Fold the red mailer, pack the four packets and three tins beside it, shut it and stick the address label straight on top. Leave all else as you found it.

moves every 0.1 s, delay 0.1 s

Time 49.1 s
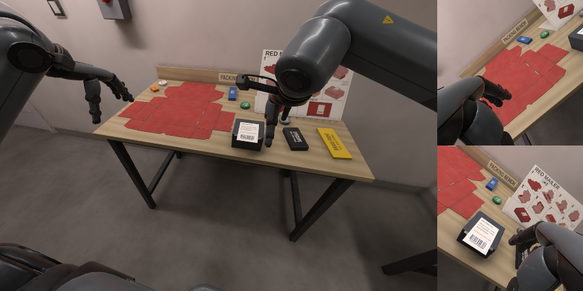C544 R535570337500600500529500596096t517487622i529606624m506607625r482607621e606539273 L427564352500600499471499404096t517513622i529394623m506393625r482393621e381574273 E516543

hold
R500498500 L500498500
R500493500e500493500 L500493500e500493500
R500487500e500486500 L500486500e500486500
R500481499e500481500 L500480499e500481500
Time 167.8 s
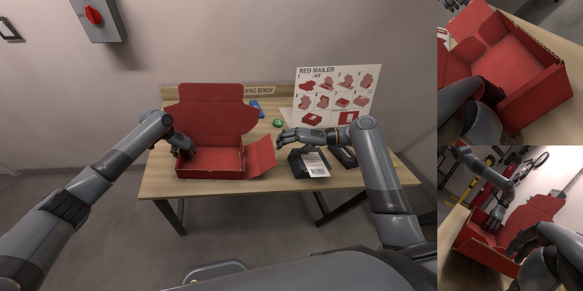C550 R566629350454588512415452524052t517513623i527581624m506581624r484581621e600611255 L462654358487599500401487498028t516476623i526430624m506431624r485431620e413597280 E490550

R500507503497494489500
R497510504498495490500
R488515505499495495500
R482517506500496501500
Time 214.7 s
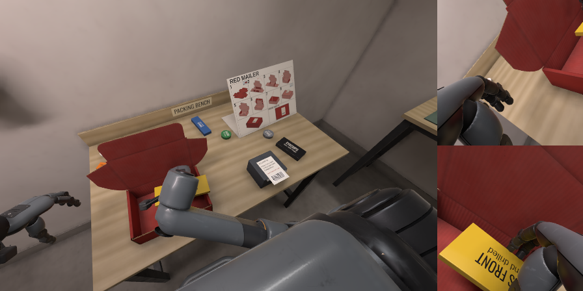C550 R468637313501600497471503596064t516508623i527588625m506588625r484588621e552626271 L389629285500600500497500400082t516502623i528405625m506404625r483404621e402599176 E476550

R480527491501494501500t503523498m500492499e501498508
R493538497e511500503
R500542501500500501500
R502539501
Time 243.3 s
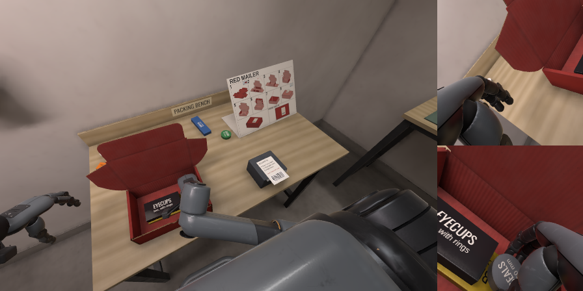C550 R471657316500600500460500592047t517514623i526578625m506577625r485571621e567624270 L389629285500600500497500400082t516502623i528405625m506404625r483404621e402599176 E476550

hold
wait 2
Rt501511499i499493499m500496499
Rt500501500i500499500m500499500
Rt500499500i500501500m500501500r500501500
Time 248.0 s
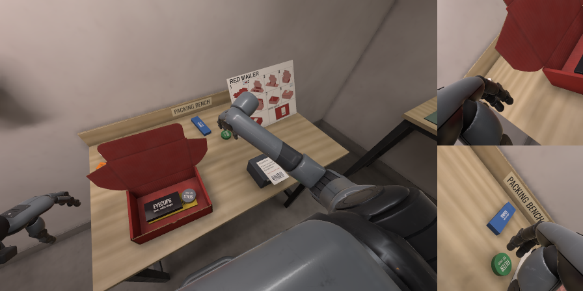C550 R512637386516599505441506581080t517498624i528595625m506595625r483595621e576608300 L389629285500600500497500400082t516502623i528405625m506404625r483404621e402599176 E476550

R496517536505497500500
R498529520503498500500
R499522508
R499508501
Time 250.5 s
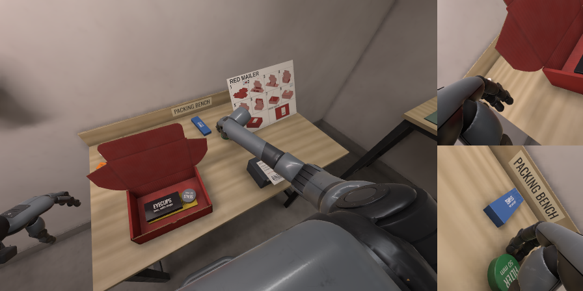C550 R510662403516598514437499578062t517507624i527587624m506585625r484588621e566609304 L389629285500600500497500400082t516502623i528405625m506404625r483404621e402599176 E476550

Rt500504500i499494500m500495500r500496500
Rt500504500i499494500m500495500r500495500
Rt500504500i499494500m500495500r500495500
Rt500499500m500499500r500495500
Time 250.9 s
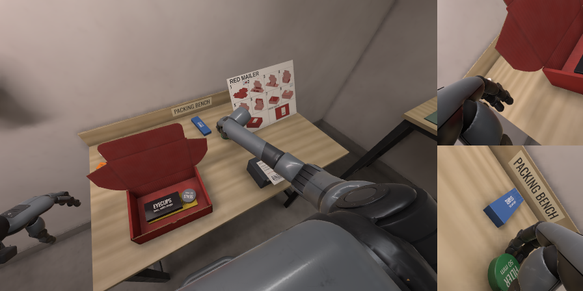C550 R510662403516598514437499578054t517511624i527583624m506580625r484583621e566609304 L389629285500600500497500400082t516502623i528405625m506404625r483404621e402599176 E476550

Ri499495500r500495500
Ri500495500r500495500
Rr500495500
Rt500501500i500500501
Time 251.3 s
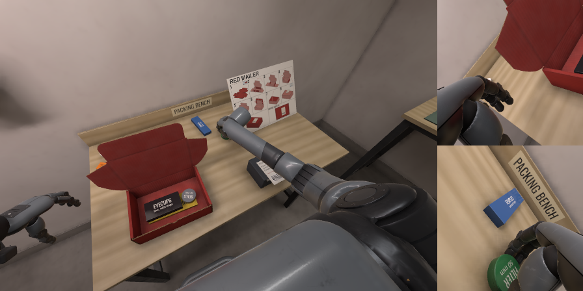C550 R510662403516598514437499578053t517510624i526579624m506580625r485576621e566609304 L389629285500600500497500400082t516502623i528405625m506404625r483404621e402599176 E476550

Rt501509500i500497500m500497500
Rt501518498i499492499m500495499
Rt501523497i499488498m500493498
Rt501520497
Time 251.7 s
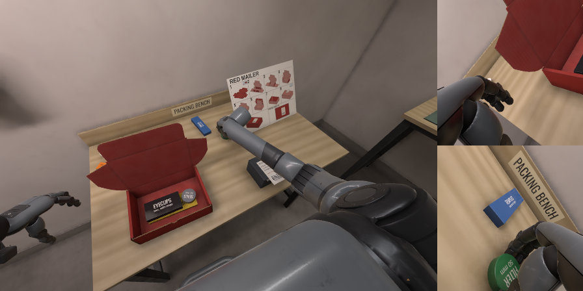C550 R510662403516598514437499578049t517513624i526579625m506579625r485574621e566609304 L389629285500600500497500400082t516502623i528405625m506404625r483404621e402599176 E476550

Rt502521497i499485498m500490498r500498500
hold
hold
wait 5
R501498500
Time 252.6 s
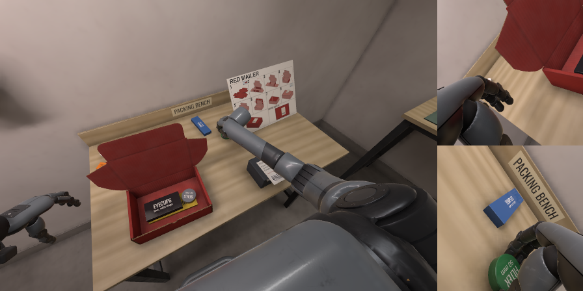C550 R510662403516598514437499578048t516513624i526578625m506579625r485572621e566609304 L389629285500600500497500400082t516502623i528405625m506404625r483404621e402599176 E476550

R501492500
R500481501
R500470500
R499464500
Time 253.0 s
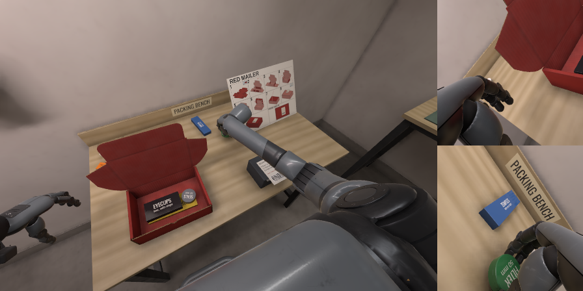C550 R510656403516598513437500578048t516513624i526577625m506578625r485572621e567608304 L389629285500600500497500400082t516502623i528405625m506404625r483404621e402599175 E476550

R500464500
R500477500
R500492500
hold
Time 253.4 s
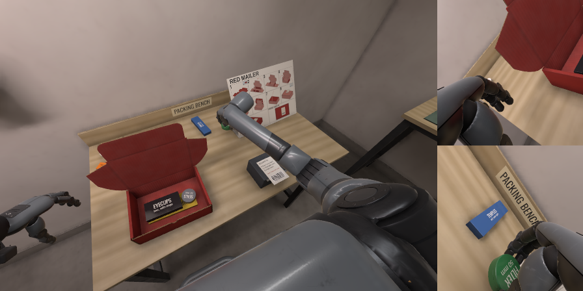C550 R510645403516598513437500578048t516513624i526577625m506578625r485572621e570606306 L389629285500600500497500400082t516502623i528405625m506404625r483404621e402599176 E476550

hold
R501486491499501499500
R502473480
R503478464498501498500t504522497i499487498m500492499
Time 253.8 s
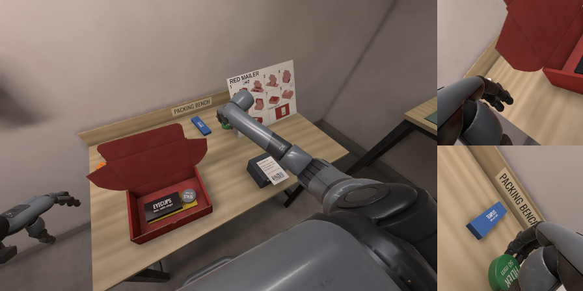C550 R511640400517598513437501578048t516513624i526577625m506578625r485572621e570606306 L389629285500600500497500400082t516502623i528405625m506404625r483404621e402599175 E476550

R504492450496501497500
R504499445496501497500
R504501444496501497500
R504501444495502497500
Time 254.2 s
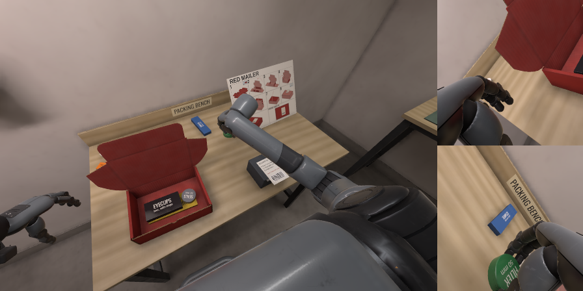C550 R512637380520598509439506579048t517513624i526578625m506578625r485572621e578609297 L389629285500600500497500400082t516502623i528405625m506404625r483404621e402599176 E476550

R504501444495502497500
R503501444496501497500e516503475
R502500443496501497500
R499500446495502497500t501522496m500492498
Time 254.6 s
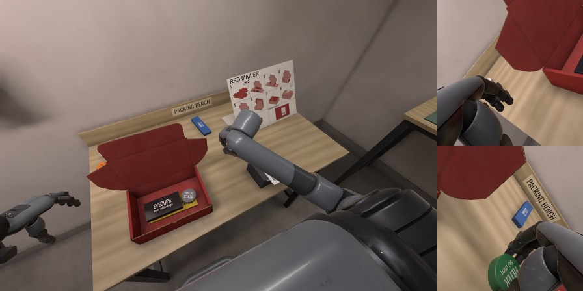C550 R514637356524597503441512579048t518513624i526578625m506578625r485572621e585611286 L389629285500600500497500400082t516502623i528405625m506404625r483404621e402599176 E476550

R493501450495502497500
R486501456
R478500461
R470500466502500501500
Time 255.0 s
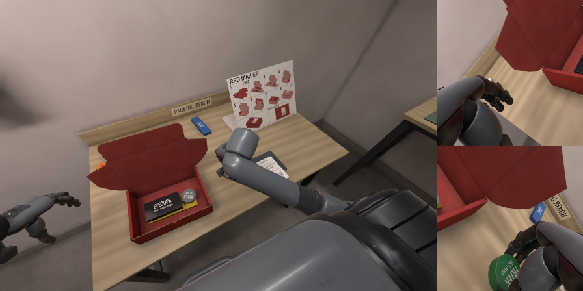C550 R510637335527596498443518580048t516513624i526578625m506578625r485572621e587613278 L389629285500600500497500400082t516502623i528405625m506404625r483404621e402599176 E476550

R464500471504500503500
R457500475505500504500
R451500479505500504500
R449500481505500504500
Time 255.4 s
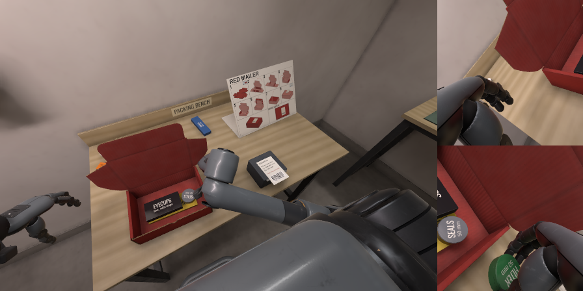C550 R493637323523597505442510581048t516513624i526578625m506578625r485572621e579618278 L389629285500600500497500400082t516502623i528405625m506404625r483404621e402599176 E476550

R450502483505499504500
R459509486504499504500
R471519489503500503500e485504501
R485530494
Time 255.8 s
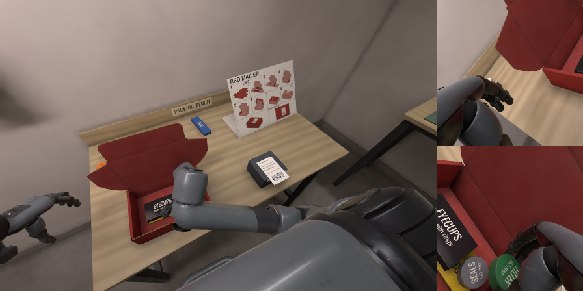C550 R474640317518598511442502581048t516513624i526578625m506578625r485572621e564622281 L389629285500600500497500400082t516502623i528405625m506404625r483404621e402599176 E476550

R496535499
R501529500
R501520500
R501510500500500501500
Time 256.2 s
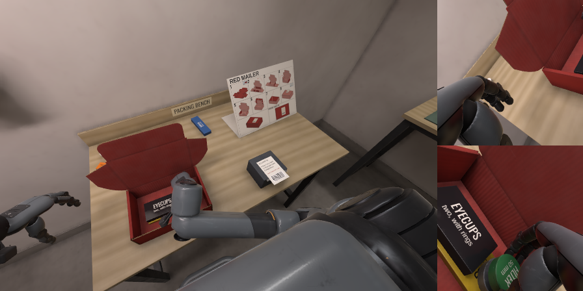C550 R471652316518598512442501581048t516513624i526578625m506578625r485572621e564623279 L389629285500600500497500400082t516502623i528405625m506404625r483404621e402599176 E476550

hold
R501502500
hold
Rt502516498i499490499m500494499
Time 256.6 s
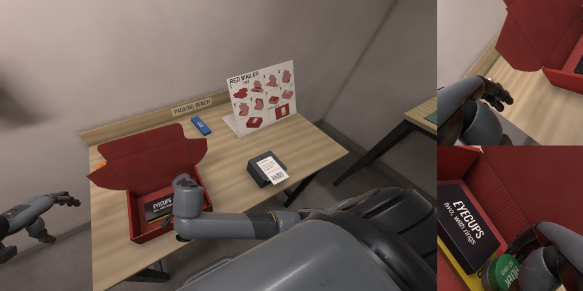C550 R471653316517598512442500581048t516513624i526577625m506578625r485572621e565623279 L389629285500600500497500400082t516502623i528405625m506404625r483404621e402599176 E476550

R501501500t501506500i500497500m500498500
Rt500499500i500501500m500501500r500501500
Rt500499500i500501500m500501500r500502500
R500500500t500499500i500502500m500502500r500503500
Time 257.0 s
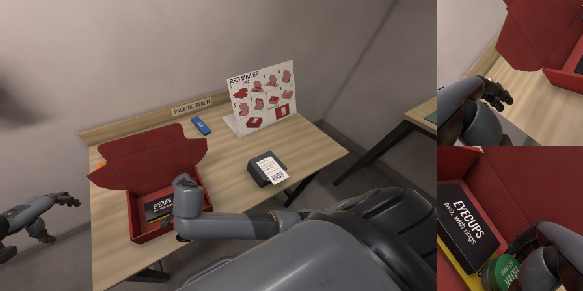C550 R471654316517598512442500581051t516511624i526579625m506579625r485572621e565623278 L389629285500600500497500400082t516502623i528405625m506404625r483404621e402599176 E476550

Rt500498500i500502500m500502500r500503500
Rt500495500i501506500m500506500r499507500
Rt500491500i501510500m500510500r499515500
Ri501509500r499515500
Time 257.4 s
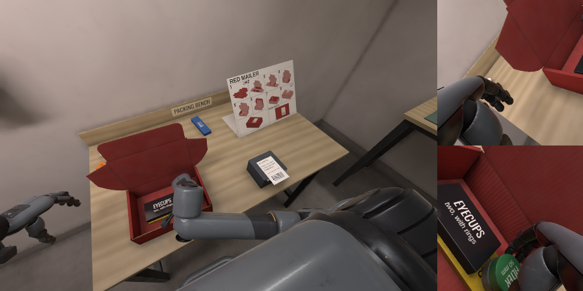C550 R471654316517598512442500581059t516508624i527584625m506584625r485578621e565623278 L389629285500600500497500400082t516502623i528405625m506404625r483404621e402599176 E476550

Rt501496500
hold
hold
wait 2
R501488500
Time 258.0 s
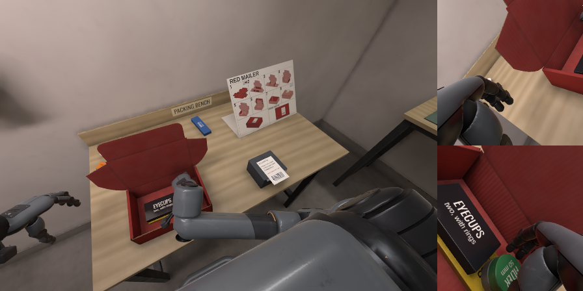C550 R471653316517598512442500581072t517502624i528591625m506591625r483591621e565623278 L389629285500600500497500400082t516502623i528405625m506404625r483404621e402599176 E476550

R501475501
R503464501
R510462503499500499500e497497509
R526474509497500498500
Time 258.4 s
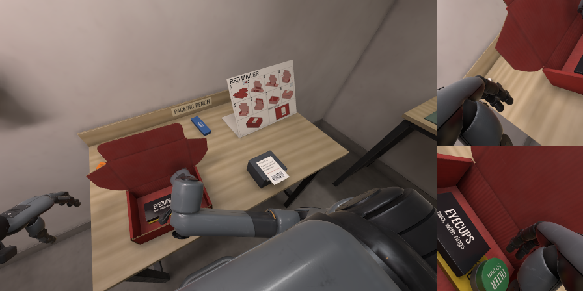C550 R471646316517598512442500581072t517502624i528591625m506591625r483591621e563623279 L389629285500600500497500400082t516502623i528405625m506404625r483404621e402599176 E476550

R542491515495500498500
R551500518494500498500
R553502518494500497500
R549502520494500497500
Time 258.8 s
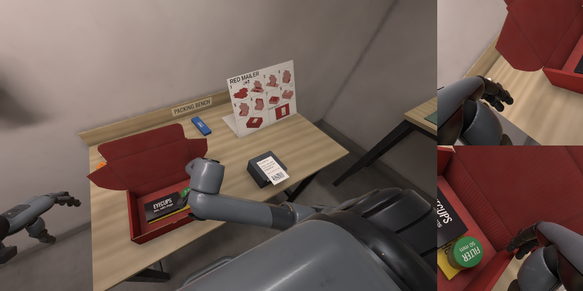C550 R487638321519598506441507581072t517502624i528591625m506591625r483591621e574620279 L389629285500600500497500400082t516502623i528405625m506404625r483404621e402599176 E476550

R542502523494500498500
R534502528494499498500
R526502532496499499500
R516502536499499502500
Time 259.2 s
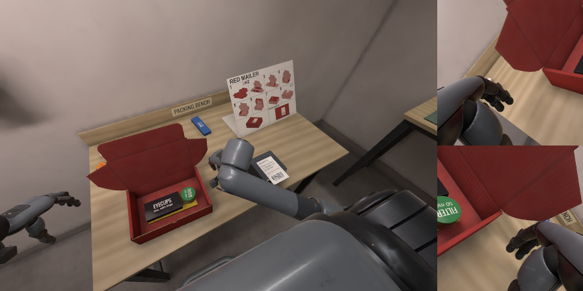C550 R506639331522597497441516579072t517502624i528591625m506591625r483591621e587614276 L389629285500600500497500400082t516502623i528405625m506404625r483404621e402599176 E476550

R508501540501498505500
R499501545502497506500
R491501549503497506500
R486501551503497506500
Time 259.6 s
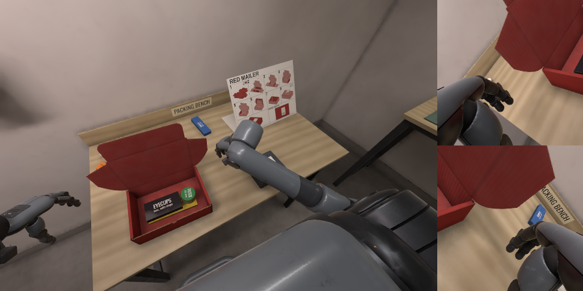C550 R510639348517599497438513577072t517502624i528591625m506591625r483591621e587612281 L389629285500600500497500400082t516502623i528405625m506404625r483404621e402599176 E476550

R484501551503497507500
R484501552503497507500
R484501552503497507500
R484501551503497507500
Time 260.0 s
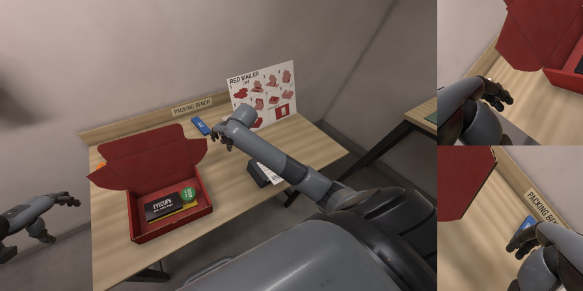C550 R503640371508600501433505574072t517502624i528591625m506591625r483591621e579611293 L389629285500600500497500400082t516502623i528405625m506404625r483404621e402599176 E476550

R484502551503497507500
R484502551503497507500
R485501548503497506500
R490501530503498504500
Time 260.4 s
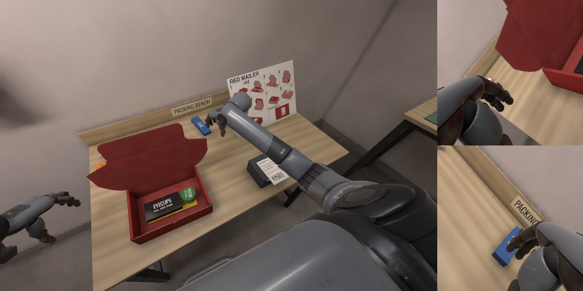C550 R496641393497600504430496571072t517502624i528591625m506591625r483591621e569607305 L389629285500600500497500400082t516502623i528405625m506404625r483404621e402599176 E476550

R496500510
hold
hold
hold
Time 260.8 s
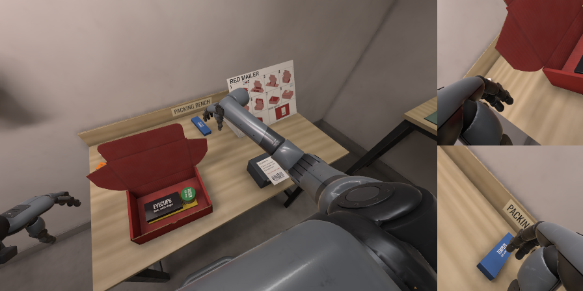C550 R494641401494600506429491570072t517502624i528591625m506591625r483591621e565605309 L389629285500600500497500400082t516502623i528405625m506404625r483404621e402599176 E476550

hold
R499501500
hold
R500500500
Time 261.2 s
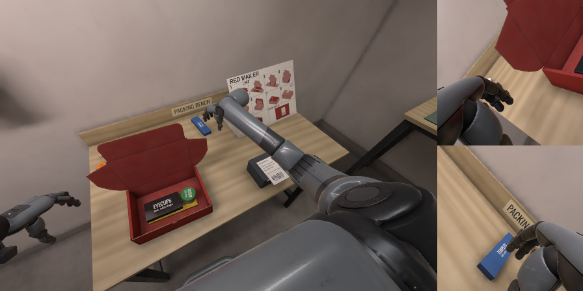C550 R494641401494600506429491570072t517502624i528591625m506591625r483591621e565605309 L389629285500600500497500400082t516502623i528405625m506404625r483404621e402599175 E476550

R500500500
hold
hold
Rt505503501i500503499m500501500
Rt531520500i501514497m500511500r500504500
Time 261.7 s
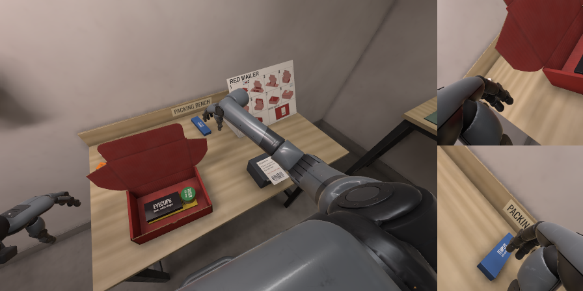C550 R494641401494600506429491570072t517502624i528591625m506591625r483591621e564605309 L389629285500600500497500400082t516502623i528405625m506404625r483404621e402599176 E476550

Rt553546487i503532488m500531497r498517498
Rt550568468i505542478m500543489r496537489
Rt517576455i503530482m500543482r496542481
Rt487559462i502516488m500530481r497531480
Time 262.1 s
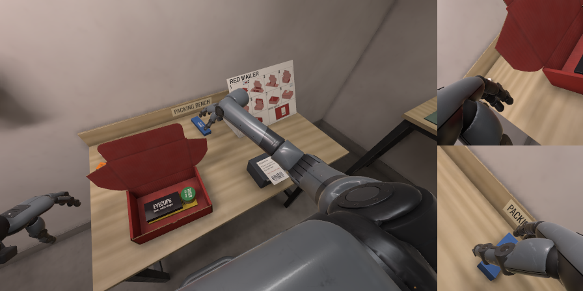C550 R494641401494600506429491570055t578557604i532629609m506629619r481620616e564605309 L389629285500600500497500400082t516502623i528405625m506404625r483404621e402599176 E476550

Rt480532480i501508492m500514488r498515487
Rt486512494i501506494m500507493r499507493
Rt494504498i501504495
R500509500t499501499m500502498r500502498
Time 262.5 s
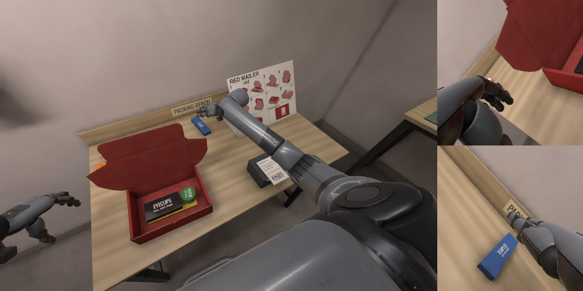C550 R494641401494600506429491570029t561602575i533642598m506652603r478643598e564605309 L389629285500600500497500400082t516502623i528405625m506404625r483404621e402599176 E476550

R500525500i500502497
R500537500i500502497
R501540500t499500500
R501537500t498501500
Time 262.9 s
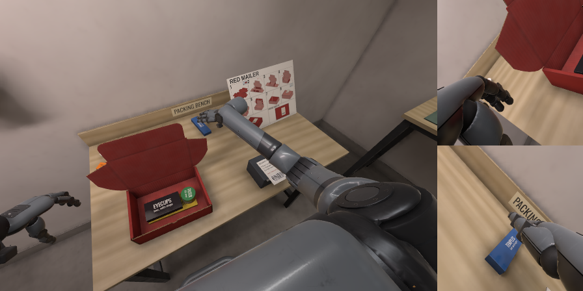C550 R494652401494600506429491570028t560602574i533641599m506653602r478644597e563607308 L389629285500600500497500400082t516502623i528405625m506404625r483404621e402599176 E476550

R500531499
R500524499
R500519500
R500513500t501500500
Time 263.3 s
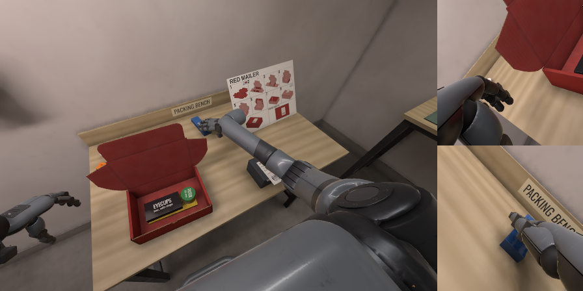C550 R494665401494600506429491570027t559603574i533641599m506653602r478644597e560609306 L389629285500600500497500400082t516502623i528405625m506404625r483404621e402599176 E476550

Ri500501498
R501504499t499500500i500502497
hold
Ri500502497m500498502
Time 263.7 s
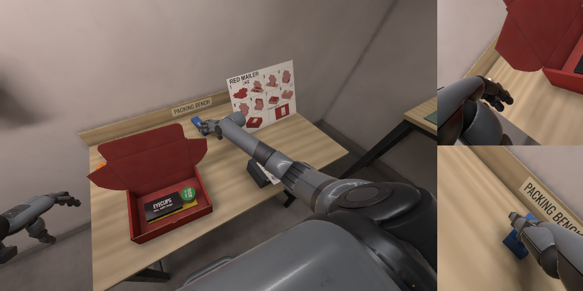C550 R494667402493599507429490570028t559603574i533641598m506654600r478644597e559609306 L389629285500600500497500400082t516502623i528405625m506404625r483404621e402599176 E476550

R504503493i500502497m500498503
R511503482i500502496
R516502473i500502496m500497504
R518502470i500501496m500497503
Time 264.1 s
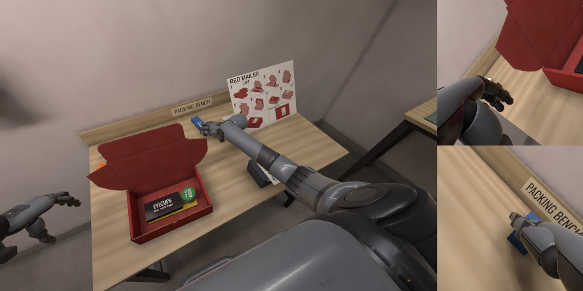C550 R496667396493599507429490570029t558603574i533642597m506655599r478644597e562611303 L389629285500600500497500400082t516502623i528405625m506404625r483404621e402599175 E476550

R518502470
R517503471i500500498m500496504
R517502471i500499501m500495506
R517502470i500500502m500495506
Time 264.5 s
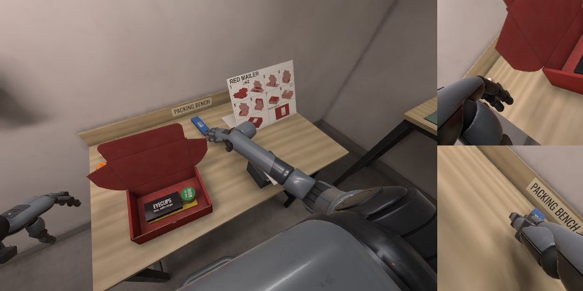C550 R503667384493599508429490570029t558603574i533643594m506654599r478644597e573614292 L389629285500600500497500400082t516502623i528405625m506404625r483404621e402599176 E476550

R517500471m500499502
R517500471m500502498
R516500472
R516500472m500501498
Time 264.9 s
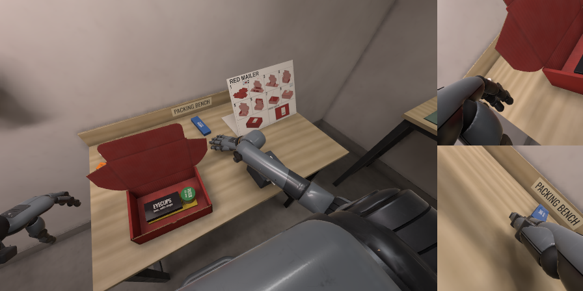C550 R511668371494600507429491570028t558603574i533643596m506652603r478644597e582615281 L389629285500600500497500400082t516502623i528405625m506404625r483404621e402599176 E476550

R516500472
R516501472
R513501478
R506500489
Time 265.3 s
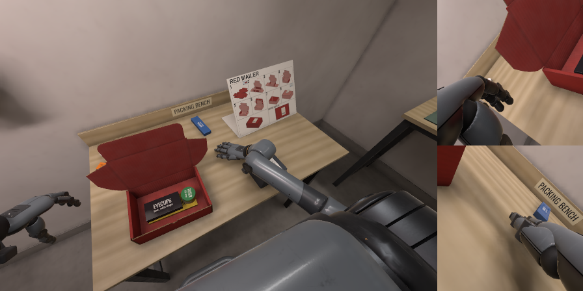C550 R517668359494600507429491570028t558603574i533643596m506653601r478644597e590614270 L389629285500600500497500400082t516502623i528405625m506404625r483404621e402599176 E476550

R501492498
R500479501
R500470500
R500469500
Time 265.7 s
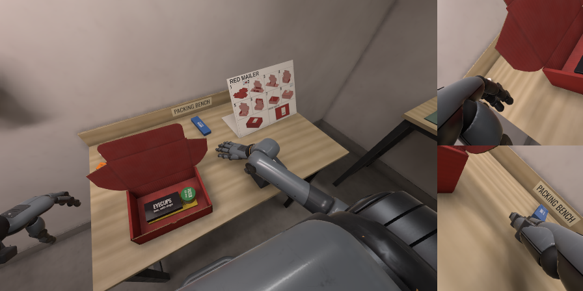C550 R518662358494600506429491570028t558603574i533643596m506653601r478644597e593612267 L389629285500600500497500400082t516502623i528405625m506404625r483404621e402599175 E476550

R500471500
R500471500
R499478500
R500489501
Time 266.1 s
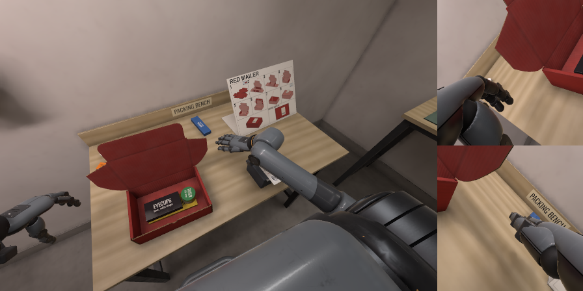C550 R518649358494600506429491570028t558603574i533643596m506653601r478644597e595610270 L389629285500600500497500400082t516502623i528405625m506404625r483404621e402599176 E476550

hold
hold
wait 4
R501499500
hold
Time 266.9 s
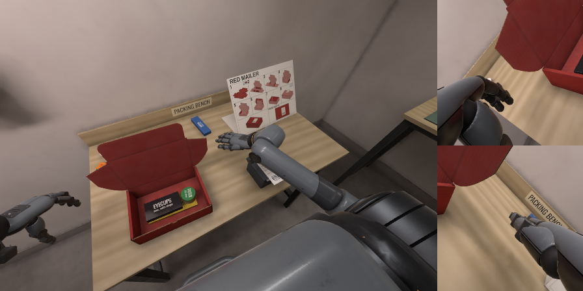C550 R518648358494600506429491570028t558603574i533643596m506653601r478644597e596609271 L389629285500600500497500400082t516502623i528405625m506404625r483404621e402599176 E476550

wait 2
Rt503498501i500498502
Rt518481511i499490510m500494506r500498502
Rt521453530i498482517m500482515r501489510
Rt499425544i497475520m500470519r502481515
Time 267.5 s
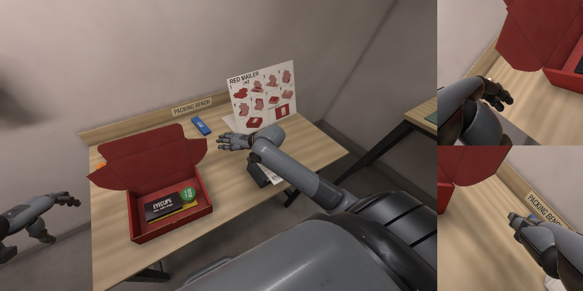C550 R518647358494600506429491570030t564599576i533640600m506651603r478644597e596609270 L389629285500600500497500400082t516502623i528405625m506404625r483404621e402599176 E476550

Rt456411539i497475517m500467516r503470519
Rt442428520i498481511m500476509r502479513
Rt455459503m500485503r502485507
Rt479482497r501492503
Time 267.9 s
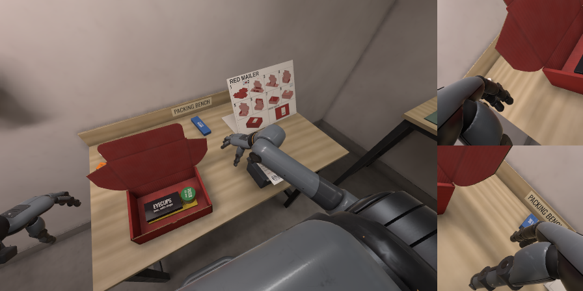C550 R518648358494600506429491570083t551516624i530613620m506618623r481619616e596609270 L389629285500600500497500400082t516502623i528405625m506404625r483404621e402599176 E476550

Rt492493498
R498500502500496500500t496506500i500496501m500493500r501492501
R495499505500489499500t498512501i499490501m500488500r501488500
R492499508500484499500t499514501i499489500m500487500r501488500
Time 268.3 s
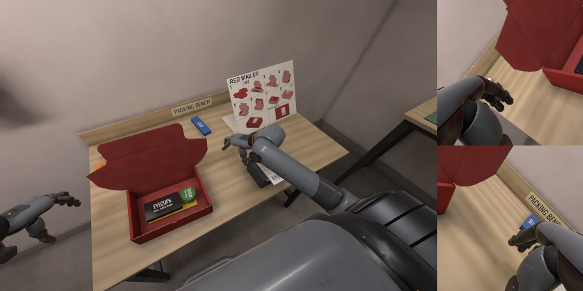C550 R518647358494600506427491568096t518489622i529603624m506606624r482606621e596608272 L389629285500600500497500400082t516502623i528405625m506404625r483404621e402599176 E476550

R492499509499482499500i499491499m500488500r501488500
R493498509499481499500i500498499m500495500r501494500
R492497509500482499500i500497500m500496500r500496500
R492498509500482499500t500495499m500499500
